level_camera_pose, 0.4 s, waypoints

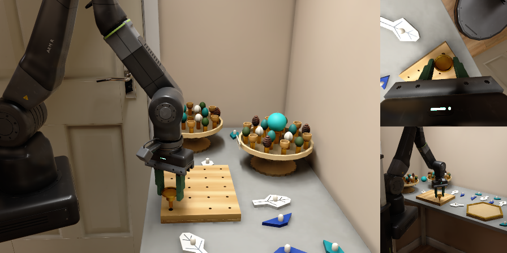R -53 485 738, 0 100 1, -88 0 47, 44. Base. Camera 559, 0 39 92, 100 1 0
R487621434500600501412500547044 B500500500

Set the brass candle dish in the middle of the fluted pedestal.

R489606449501600501411500546039
